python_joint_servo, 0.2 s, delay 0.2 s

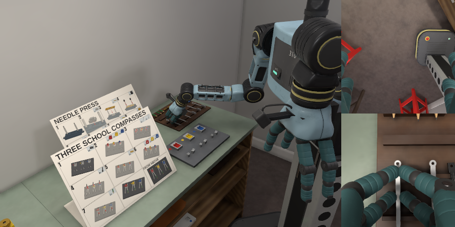R joints -5 12 16 95 -5 -69 128, 441 -465 35, 32 -38 -87, -76 -65 0, 0, tips 18 -5 131, 19 7 131, -19 9 131, -19 -10 131. L joints 20 120 -6 105 -59 97 -80, 352 448 468, 0 0 -100, 0 -100 0, 112, tips 19 66 131, 19 -66 131, -19 -66 131, -19 66 131. Torso joints 793. Base. Camera 622 794 814, -12 -85 -51, -98 17 -5
right.servo_j([-0.088, 0.214, 0.274, 1.665, -0.080, -1.213, 2.234])
right.gripper.move(0.000)
right.move_thumb(0.018, -0.005, 0.131)
right.move_index(0.019, 0.007, 0.131)
right.move_middle(-0.019, 0.009, 0.131)
right.move_ring(-0.019, -0.010, 0.131)
left.servo_j([0.349, 2.092, -0.107, 1.830, -1.022, 1.696, -1.398])
left.gripper.move(0.112)
left.move_thumb(0.019, 0.066, 0.131)
left.move_index(0.019, -0.066, 0.131)
left.move_middle(-0.019, -0.066, 0.131)
left.move_ring(-0.019, 0.066, 0.131)
torso.move(0.793)
base.move(0.000, 0.000, 0.000)

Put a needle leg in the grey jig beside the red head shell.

right.servo_j([-0.093, 0.205, 0.276, 1.767, -0.085, -1.307, 2.224])
right.move_thumb(0.018, -0.003, 0.129)
right.move_index(0.019, 0.004, 0.129)
right.move_middle(-0.019, 0.004, 0.129)
right.move_ring(-0.019, -0.005, 0.129)
